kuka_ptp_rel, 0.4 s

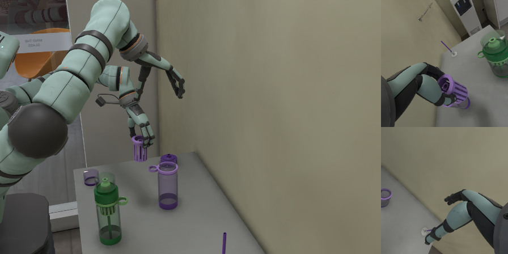R joints 140 72 -82 91 -117 112 -167, 498 -192 1284, 0 0 -100, 100 0 0, 81, tips 13 -10 103, 18 89 104, 3 90 105. L joints 99 57 -63 108 114 -74 37, 488 27 1054, 0 -1 -100, -50 87 -1, 38, tips 13 -15 104, 18 -66 105, 3 -65 105. Torso joints 198. Base. Camera 302 -1028 1606, 28 86 -43, 95 -31 1

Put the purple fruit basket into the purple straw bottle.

R: PTP_REL {A1 0.11, A2 0.08, A3 0.02, A4 0.17, A5 -0.01, A6 0.09, A7 0.06}
L: PTP_REL {A1 -0.63, A2 -7.11, A3 0.57, A4 -17.72, A5 2.82, A6 -1.85, A7 -12.30}
L: GRIP(22.8)
